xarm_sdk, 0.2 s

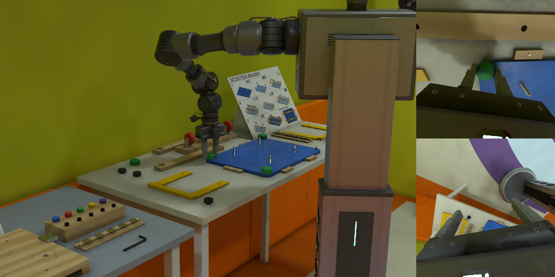R 461 -259 343, 0 0 -100, -100 -5 0, 110. L 337 479 32, 0 0 -100, 65 -76 0, 38. Base. Camera -1859 338 727, 96 6 -28, 7 -100 0
right.set_servo_cartesian([461.1, -259.3, 342.5, -179.9, -0.1, -87.1])
right.set_gripper_position(850)
left.set_servo_cartesian([336.6, 478.9, 32.0, 180.0, 0.2, 40.2])
left.set_gripper_position(297)
base.move(0.0, 0.0, 0.0)

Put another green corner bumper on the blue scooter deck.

right.set_servo_cartesian([461.3, -259.2, 342.3, -179.9, -0.1, -87.1])
left.set_servo_cartesian([336.7, 478.9, 25.9, 179.9, 0.2, 40.3])
left.set_gripper_position(223)
